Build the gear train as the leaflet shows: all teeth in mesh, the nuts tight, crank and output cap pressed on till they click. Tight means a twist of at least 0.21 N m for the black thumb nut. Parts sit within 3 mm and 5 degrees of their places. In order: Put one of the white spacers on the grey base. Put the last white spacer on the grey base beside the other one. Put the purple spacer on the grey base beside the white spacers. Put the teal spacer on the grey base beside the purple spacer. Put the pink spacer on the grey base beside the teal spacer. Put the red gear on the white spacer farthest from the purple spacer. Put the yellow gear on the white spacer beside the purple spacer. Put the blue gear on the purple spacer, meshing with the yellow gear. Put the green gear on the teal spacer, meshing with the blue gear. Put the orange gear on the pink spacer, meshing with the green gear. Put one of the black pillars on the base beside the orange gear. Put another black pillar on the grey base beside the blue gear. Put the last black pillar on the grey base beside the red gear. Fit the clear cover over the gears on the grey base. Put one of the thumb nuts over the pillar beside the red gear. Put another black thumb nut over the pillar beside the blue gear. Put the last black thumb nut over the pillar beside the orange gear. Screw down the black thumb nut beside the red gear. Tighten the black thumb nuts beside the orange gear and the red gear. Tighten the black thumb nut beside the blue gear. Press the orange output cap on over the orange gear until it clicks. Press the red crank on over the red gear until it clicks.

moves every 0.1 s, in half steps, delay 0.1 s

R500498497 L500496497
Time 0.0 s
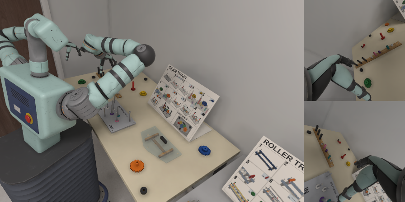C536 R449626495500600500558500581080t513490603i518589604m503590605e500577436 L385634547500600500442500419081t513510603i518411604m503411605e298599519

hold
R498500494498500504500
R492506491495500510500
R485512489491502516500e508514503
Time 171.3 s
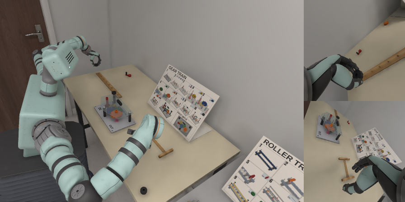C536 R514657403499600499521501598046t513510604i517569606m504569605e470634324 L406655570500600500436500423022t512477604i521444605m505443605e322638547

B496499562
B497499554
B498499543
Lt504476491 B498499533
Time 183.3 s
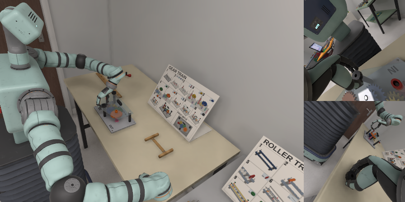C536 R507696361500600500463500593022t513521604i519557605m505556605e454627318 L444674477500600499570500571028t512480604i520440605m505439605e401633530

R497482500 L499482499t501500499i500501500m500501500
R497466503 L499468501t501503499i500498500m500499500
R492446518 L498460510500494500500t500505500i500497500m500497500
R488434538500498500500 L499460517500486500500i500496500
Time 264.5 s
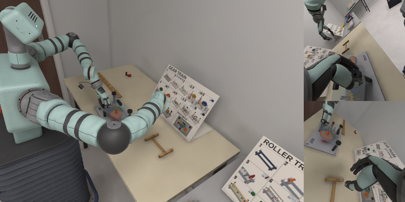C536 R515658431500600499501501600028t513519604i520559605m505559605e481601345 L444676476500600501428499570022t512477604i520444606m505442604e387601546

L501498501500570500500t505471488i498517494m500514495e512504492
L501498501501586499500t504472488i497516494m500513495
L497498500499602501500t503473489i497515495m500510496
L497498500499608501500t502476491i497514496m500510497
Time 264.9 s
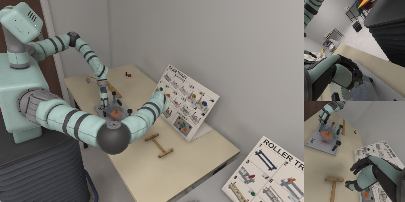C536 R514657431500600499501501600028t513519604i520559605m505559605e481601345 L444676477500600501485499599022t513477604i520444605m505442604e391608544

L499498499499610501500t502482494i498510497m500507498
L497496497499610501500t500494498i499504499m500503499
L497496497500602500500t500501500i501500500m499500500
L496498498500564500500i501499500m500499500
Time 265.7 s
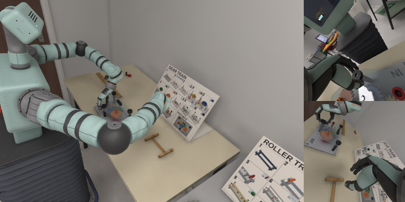C536 R515658431500600499501501600028t513519604i520559605m505559605e481601345 L444676476501600501540499592029t513482605i521440606m505439605e399613538

L497496503497392500500m500501500
L499496501499392499500t500502500i500499500
L500498500501394499500t500501500e473430518
L497498500499408499500i499499500m500500501e494416500
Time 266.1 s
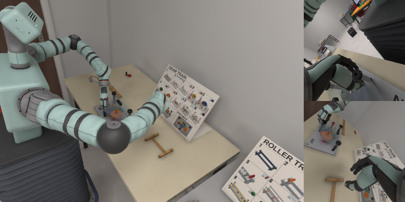C536 R514657431500600499501501600028t513519604i520559605m505559605e481601345 L444676477500600502460498592031t513483605i521439605m505440605e389603545

L495498497496426498500m500499500e493462501
L495498497497432500500e481536514
L497498500500420500500
L497498503500404497500t500498500i500502500m500501500
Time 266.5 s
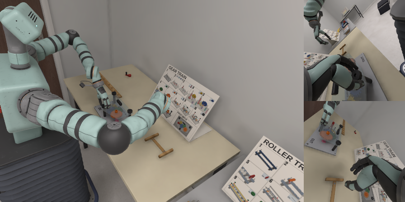C536 R515658431500600499501501600028t513519604i520559605m505559605e481601345 L444676476499600501416498554032t513483605i520439605m505439605e387605547

L499496501500396497500t500495500i500505500m500504501
L500496500500394497500t500495500i500506500m500499500
L501496499502424496500t500495500i500501500m500499500
L499496499503470497500t500498499i499503499m500502499
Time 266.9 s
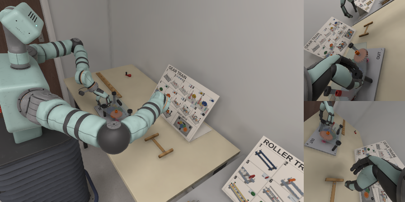C536 R515658431500600499501501600028t513519604i520559605m505559605e481601345 L444676476500600499401500490026t513479605i520442606m505440605e392613543

L496498501503526500500t502484496i499508498m500509498
L496500501501578501500t504472490i498514496m500515495
L497500503501602501500t504469487i498517495m500515494
L496500501501606501500t503468486i498517494m499515494
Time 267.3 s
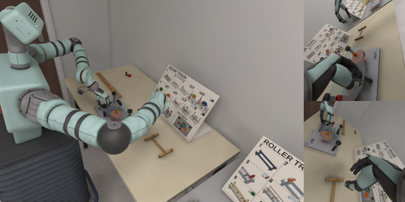C536 R514657431500600499501501600028t513519604i520559605m505559605e481601345 L444676476500600501405499531022t513477604i520443605m505442605e387611546

L497498500500596500500t503469486e500424500
L497498500497580500500t503471487
L501498501499570499500t504472488i497515495e519460483
L501498501501574499500t503475490i497514496m501513495e509532498
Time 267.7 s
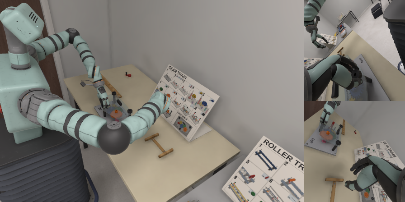C536 R515657431500600500501500600028t513519604i520559605m505559605e481601345 L444676477500600501443500582021t513477604i521444605m504443604e389598545

L500498500500592500500t502476490i497513496m501511496
L499498501497606503500t500477491i498512496m501510496
L499498499499610501500t500478492
L497496497500610500500t500488496i499507498m500506498
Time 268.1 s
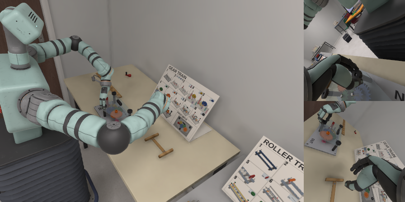C536 R515657431500600499501501600028t513519604i520559605m505559605e481601345 L444676477500600501504499600022t513477604i520443605m505442605e392609543

L497496497500610500500t500499500i500501500m500501500e568512438
L497496497499588501500t501501500i500499500m499500500
L497496497500544500500t501501500i500498500m500498500
L497498500500492500500t500501500i500498500
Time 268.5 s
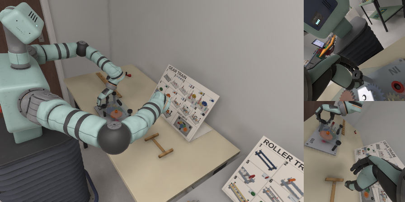C536 R515658431500600500501501600028t513519604i520559605m505559605e481601345 L444676477501600500568499573026t514480604i521442605m504442605e405613532

L496498501500438500500t499501500i500497500m500497500
L496496501500404500500t499502500e443492553
L496496501499394499500m499500500
L497498500499392499500t500502500m500501500
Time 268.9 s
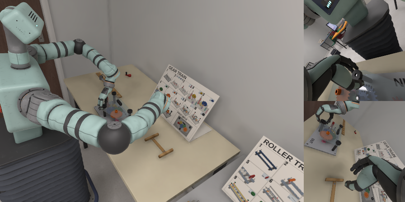C536 R515657431500600499501501600028t513519604i520559605m505559605e481601345 L444676477500600501512499599030t513482604i521440605m504439605e394611541

L499498501499390499500t500501500m501500500e459446529
L500496500499398499500i499500500
L499496501499418499500
L499498501497432500500i497506499e488494508
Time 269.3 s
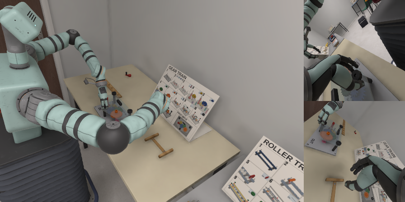C536 R514657431500600500501500600028t513519604i520559605m505559605e481601345 L443676476500600501442499581034t513483604i524434606m505440605e390597544

L501498504499430499500i496507499e473564524
L498498504500414500500i499502500e481586517
L498498504500396497500t500497500i500502500m500502500
L499496499502390496500t500495500i500499500m500499500
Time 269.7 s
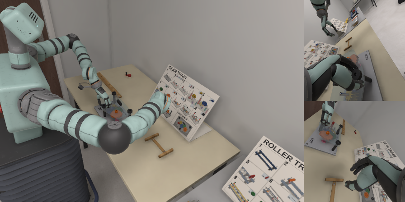C536 R515657432500600499501501600028t513519604i520559605m505559605e481601345 L444676477499600500404499529031t513483604i520440605m505439605e387611546

L500496497502400496500
L500496497503442497500t500495500m500499500
Lt500499500
L497498503t501486496i499507499m500507498
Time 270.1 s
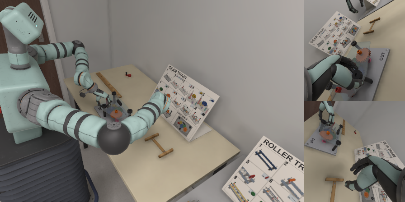C536 R515658431500600500501500600028t513519604i520559605m505559605e481601346 L444676476500600500402500483029t513480605i520439605m505439605e395616541

Lt503474490i499513497m500513496
Lt504467485i498516495m499515494
Lt503469486
L500498500500522500500t502468486i498516496m499515495
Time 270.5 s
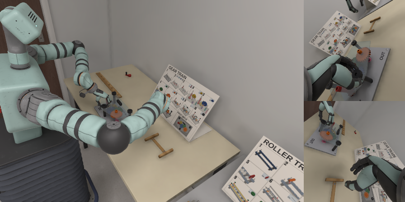C536 R514657431500600499501501600028t513519604i520559605m505559605e481601345 L444676476500600500401501483022t514476604i520442604m504442604e395616541

L499498501500556500500
L499498501500578500500m501514495e454478533
L499498501500584500500
L497500500500584500500t503470487i498513495m501513495
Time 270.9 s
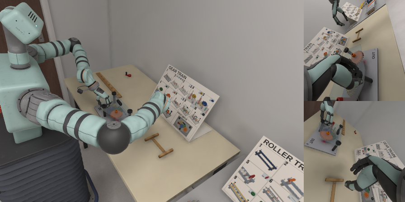C536 R515657431500600499501501600028t513519604i520559605m505559605e481601345 L444676477500600501404500526022t513477604i520443605m505442604e388613545

L497500500499584501500t503472489i498513496m500512496
L497498500499582501500t503474490i498512497m499512496
L499498501500578500500i499511497
L500498500501578499500t503475490
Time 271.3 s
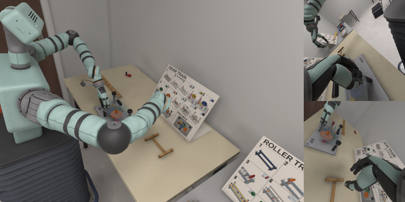C536 R515658431500600499501501600028t513519604i520559605m505559605e481601345 L444676477500600501443499582022t514477604i520442605m505442605e388600545

L499498499500580500500m500511496
L497498497497568500500
L497498497497536500500
hold
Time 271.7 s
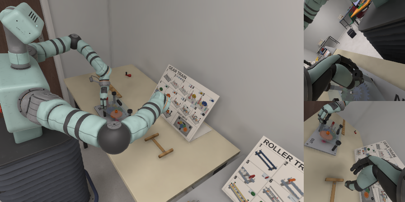C536 R515658431500600499501501600028t513519604i520559605m505559605e481601345 L445676477501600500485500599022t517477604i520442605m504443604e390608544

Lt497474490i498513496
L495498497500502500500
L496498498500518500500
L496498498500550500500
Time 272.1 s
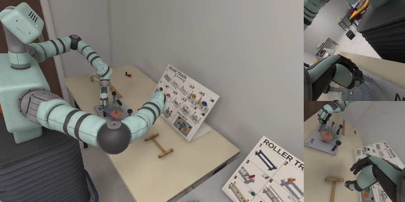C536 R515657431500600499501501600028t513519604i520559605m505559605e481601345 L444676477500600500487500599022t516477604i519442605m504443604e391608544

L496498498500558500500t496473489
L496498498500534500500
hold
hold
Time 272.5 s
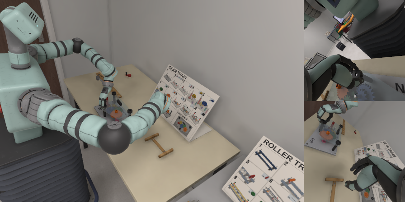C536 R515658431500600499501501600028t513519604i520559605m505559605e481601345 L445676477500600500516500599022t516477604i519442605m504444604e395612541

L495498497500528500500
L495498497500552500500t495473489
L496496498499538499500
hold
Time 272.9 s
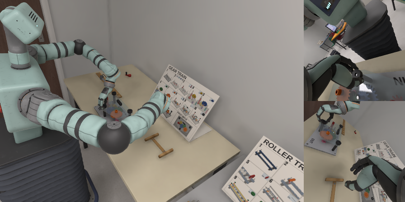C536 R515658431500600499501501600028t513519604i520559605m505559605e481601345 L445676477501600500539500592021t516477604i519442605m504444604e399613538

L495496497500504500500
Lt494474489
L495498497500506500500
L495498497500530500500e521498481
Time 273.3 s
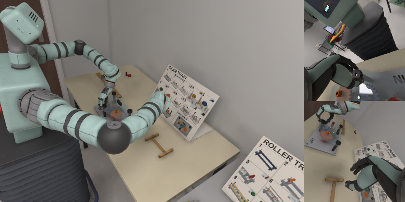C536 R515658431500600499501501600028t513519604i520559605m505559605e481601345 L445676477501600500541499591021t516477604i519442605m504444604e399613537

L495496497500550500500t493474489
L496496498500536500500
L496496498500514500500
L493496498t491474489m502509497
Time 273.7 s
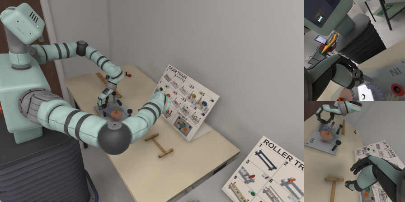C536 R515658431500600499501501600028t513519604i520559605m505559605e481601345 L445676477500600500560499580021t516477604i519442605m503444604e404613534

hold
Lt497481493i500510497m501507497
Lt497493498i500503499m500503499
Lt501500500i500499500m499500500
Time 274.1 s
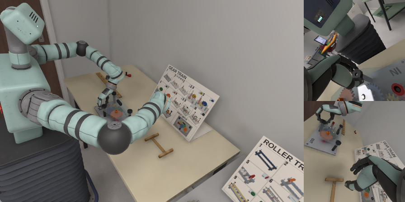C536 R515658431500600499501501600028t513519604i520559605m505559605e481601345 L445676477500600500560499580022t516477604i520442605m504444604e404613534

Lt499501500i499498500m500498500
Lt499501500i500498500m500497500
Lt499501500i500497500m500497500
Li500498500
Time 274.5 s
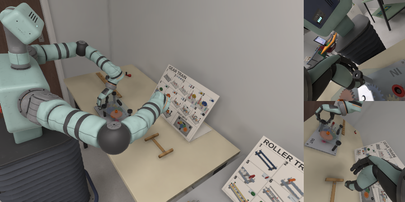C536 R515657431500600499501501600028t513519604i520559605m505559605e481601345 L444676477500600500561500579028t517481605i519440605m503441604e404613533

Lt499500499i500501500
L497498500500494500500m500501500
L497498500500458500500m500501500
L496498501499420499500
L497496503499404499500e443484548
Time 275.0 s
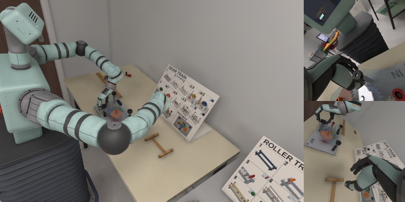C536 R515658431500600500501500600028t513519604i520559605m505559605e481601345 L444676476500600501549499587028t516482604i519441605m503441604e401613536

L497496503499400499500
L497498500499400499500
L497500500499402499500e478432514
L499496501499414499500t500500501
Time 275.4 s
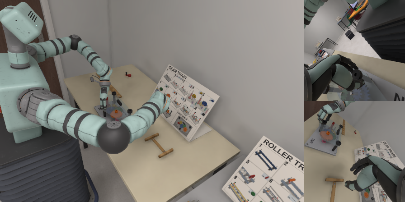C536 R514657431500600499501501600028t513519604i520559605m505559605e481601345 L444676477500600501467499594027t515481604i520441605m503441604e390602545

L496496498497430500500e494462500
L495496497497436500500i499499500e481534514
L496498501500424500500
L497498503501408499500t497498500i501500501m502500501
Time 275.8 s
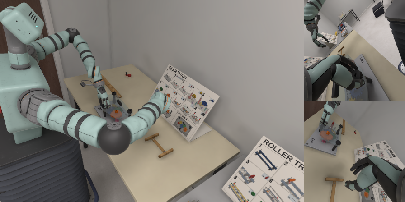C536 R515658431500600500501500600028t513519604i520559605m505559605e481601345 L444676476499600500427499568028t515481605i519441605m503441604e388600546

L500496500500400497500t497495500i501503501m502499501
L500496500500404497500t498495500i501499500
L499496499502438496500t500496499i500502499m501502499
L499498499503480497500t502483495i499508498m500509497
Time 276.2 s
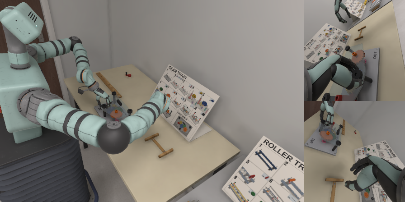C536 R515657431500600499501501600028t513519604i520559605m505559605e481601345 L444676477500600499400500503027t512479605i520441606m505440606e391612544

L497498500503518500500t504471488i498515496m499514494
L496498501500542500500t505467485i498516495m499515494
L499498501500552500500t504466485i498516495m500515494
L497498500501552501500
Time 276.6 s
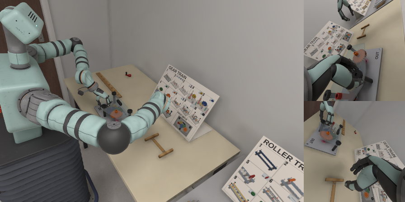C536 R515657431500600499501501600028t513519604i520559605m505559605e481601345 L444676477501600500400501509022t514477604i520443605m504443604e390612544

L499498499500534500500t499468486
L497498497t496469486m500513495
L497498497500504500500t494471487i499515495m500511496
Lt493473489i499514496m500510497
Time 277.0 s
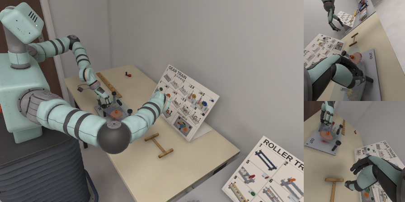C536 R515657431500600499501501600028t513519604i520559605m505559605e481601345 L444676477501600500406501533021t519477604i519443605m505444604e387610546

Lt492474490i499513496m500509497
L497498497500504500500t491476490i499512496m500508497
L497498497500530500500t490477491i500512497
L495500497501560501500t490477491
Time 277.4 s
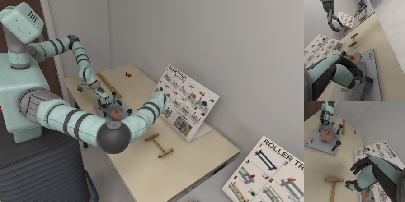C536 R515657431500600499501501600028t513519604i520559605m505559605e481601345 L444676477501600500410501543021t518477604i520443605m505444605e386608547

L496500498501572501500t489477491
L497498500499572501500t489477491m501511496
L503496503499546499500
Lt490479491i498507497m500513495
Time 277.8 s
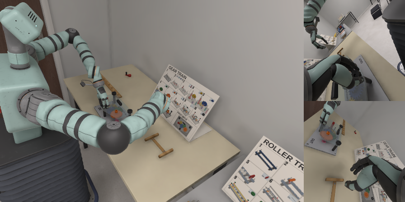C536 R514657431500600500501500600028t513519604i520559605m505559605e481601345 L444676476500600500436500577019t517476604i521446605m505442605e388599545

L501496501500504500500
Lt488479491i498507498m500511496
Lt488478491i499508498m501512496
L501496501503504500500t488477490m501513495
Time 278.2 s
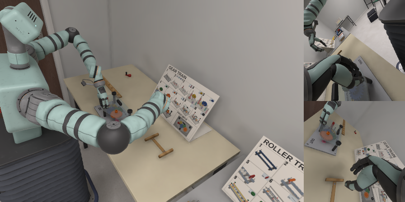C536 R514657431500600499501501600028t513519604i520559605m505559605e481601346 L444676476501600499439501579020t517476604i520445605m505442605e389598545

L503498503503524500500
L503498503503546500500
L501496501500540500500t488478491m500512496
hold
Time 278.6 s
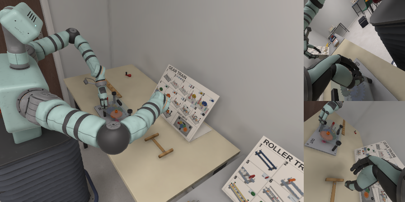C536 R514657431500600500501500600028t513519604i520559605m505559605e481601346 L443676476500600500459500591018t518475604i521446605m506442605e390600544

Lt487480492i499506498m499511496
hold
L504496502500504500500t488483493i499504499m500511496
L505498503501524499500
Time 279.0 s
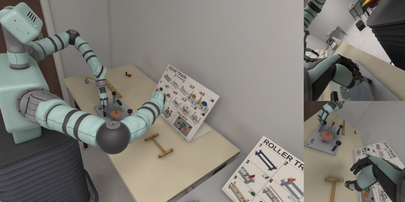C536 R514657431500600499501501600028t513519604i520559605m505559605e481601346 L443676476500600500461501592018t519474604i521446604m505442605e389601545

L505496503501546499500
L504496502500540500500m500510496
hold
hold
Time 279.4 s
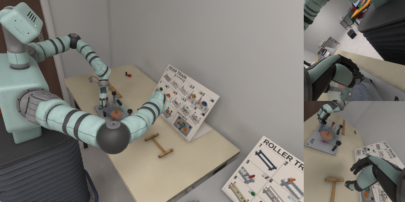C536 R514657431500600499501501600028t513519604i520559605m505559605e481601346 L444676476501600500483501598016t522473603i521446605m505443605e390606544

hold
Lt495492498i500503499m500506498
L504494502t498499500i500501500m500501500
Lt500501500i500499500m500499500
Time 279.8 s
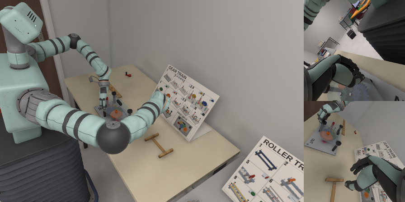C536 R514657431500600499501501600028t513519604i520559605m505559605e481601346 L444676476501600500483501599016t524473603i521445605m505443605e391607544

Lt498502500i500499500m500498500
Lt497502500i499498500m500497500
L499492501t496503500i499498500m500497500
L497480500t496503500i499497500
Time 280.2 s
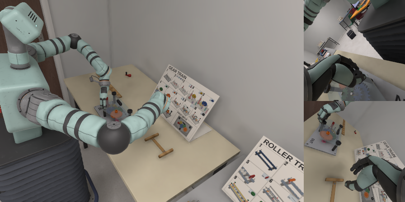C536 R515657431500600499501501600028t513519604i520559605m505559605e481601345 L444675477501600500483500599023t525476603i521442605m505440605e391606544

L497468500t496502500m500499500
L499460508501494501500t494508501i500494500m500497500
L500460518501484501500t494508501m500497500
L500474516500476500500t494507501i500496500e481468509
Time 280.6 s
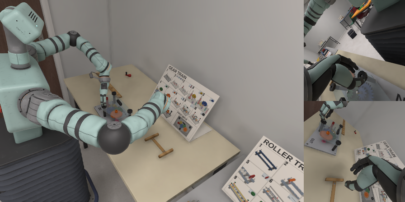C536 R515658431500600500501500600028t513519604i520559605m505559605e481601345 L445668479500600500478500597033t518482604i520437605m505437605e388601545

L499490511500468500500t495503500
L499496511500464500500
L501496513500464500500t498501500
L500496516500464500500
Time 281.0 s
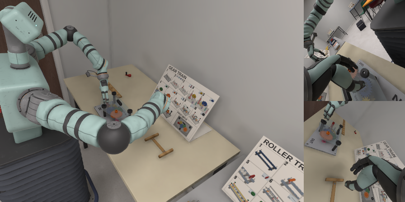C536 R515658431500600499501501600028t513519604i520559605m505559605e481601345 L446667481500600500453500588037t514485604i520436605m505436605e385594546

L502498517500464500500
L502500517499464499500t499500500
L502500517499464499500
L502498517500462500500
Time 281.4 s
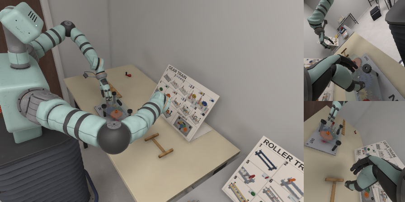C536 R515658431500600499501501600028t513519604i520559605m505559605e481601345 L446667485501600500433501574038t513486604i520436605m505436605e384589546

L502500517501462501500
L500500516500464500500
L502500517500464500500
L502500520500462500500
